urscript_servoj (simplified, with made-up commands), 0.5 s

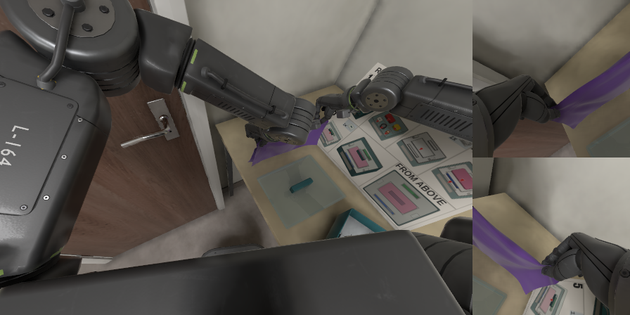R joints 112 81 -118 118 73 -48 27, 488 -325 961, 2 0 -100, 96 28 2, 0, tips 12 29 105, 20 38 104, 6 39 106, -9 36 47, -18 35 43. L joints 115 -12 -113 100 79 -81 129, 426 -121 961, 1 1 -100, -96 -29 -2, 0, tips 11 -29 105, 15 -39 104, 5 -38 105, -9 -36 47, -18 -35 43. Torso joints 698. Base. Camera 123 -11 1355, 54 -7 -84, -12 -99 0
right: servoj([1.9624, 1.4165, -2.0663, 2.0635, 1.2783, -0.8344, 0.4719])
right: rq_move(255)
right: set_thumb([0.012, 0.029, 0.105])
right: set_index([0.020, 0.038, 0.104])
right: set_middle([0.006, 0.039, 0.106])
right: set_ring([-0.009, 0.036, 0.047])
right: set_little([-0.018, 0.035, 0.043])
left: servoj([2.0112, -0.2024, -1.9799, 1.7411, 1.3806, -1.4138, 2.2432])
left: rq_move(255)
left: set_thumb([0.011, -0.029, 0.105])
left: set_index([0.015, -0.039, 0.104])
left: set_middle([0.005, -0.038, 0.105])
left: set_ring([-0.009, -0.036, 0.047])
left: set_little([-0.018, -0.035, 0.043])
set_torso([0.698])
set_base([0.000, 0.000, 0.0000])

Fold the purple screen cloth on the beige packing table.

right: servoj([1.8263, 1.2007, -2.1089, 1.8593, 1.2145, -0.6546, 0.5628])
right: set_thumb([0.014, 0.050, 0.097])
right: set_index([0.017, 0.032, 0.101])
right: set_middle([0.004, 0.030, 0.100])
right: set_ring([-0.009, 0.035, 0.047])
left: servoj([1.8084, -0.1383, -2.0240, 1.6087, 1.1893, -1.3956, 2.1366])
left: rq_move(254)
left: set_thumb([0.014, -0.050, 0.097])
left: set_index([0.017, -0.029, 0.101])
left: set_middle([0.003, -0.030, 0.100])
set_torso([0.697])
set_base([0.000, 0.000, 0.0003])
